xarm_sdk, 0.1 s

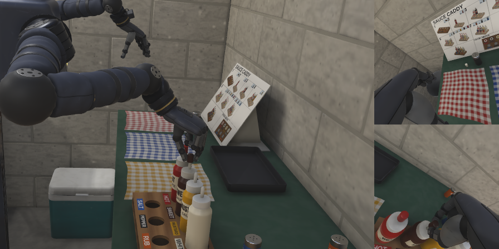R 392 -401 199, 7 -3 -100, 92 -38 8, 3, tips 16 33 124, 16 57 126, 7 45 62, -10 43 56, -22 41 51. L 430 375 302, 0 0 -100, -94 -34 0, 96, tips 15 12 123, 21 -106 124, 4 -106 125, -13 -107 122, -28 -104 102. Base. Camera 33 -1267 605, 35 88 -33, 94 -34 9
right.set_servo_cartesian([392.4, -401.1, 198.8, 175.4, 0.2, 67.8])
right.set_gripper_position(26)
right.move_thumb(16.2, 33.3, 124.0)
right.move_index(16.4, 57.4, 125.6)
right.move_middle(6.6, 45.0, 62.3)
right.move_ring(-10.1, 43.3, 55.8)
right.move_little(-21.6, 41.4, 50.7)
left.set_servo_cartesian([430.4, 375.1, 302.4, 180.0, -0.2, -70.2])
left.set_gripper_position(850)
left.move_thumb(15.1, 12.0, 123.1)
left.move_index(21.1, -105.7, 124.2)
left.move_middle(4.0, -106.2, 125.3)
left.move_ring(-12.5, -106.9, 121.5)
left.move_little(-28.1, -104.4, 102.2)
base.move(0.0, 0.0, 0.0)

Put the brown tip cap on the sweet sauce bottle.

right.set_servo_cartesian([392.4, -401.2, 197.6, 175.4, 0.2, 67.8])
right.set_gripper_position(2)
right.move_thumb(18.3, 49.6, 118.8)
right.move_index(19.0, 40.3, 118.9)
right.move_middle(6.6, 45.0, 62.2)
right.move_ring(-10.3, 43.6, 55.6)
right.move_little(-21.2, 41.4, 50.7)
left.set_servo_cartesian([430.5, 375.2, 302.4, 179.9, -0.2, -70.1])
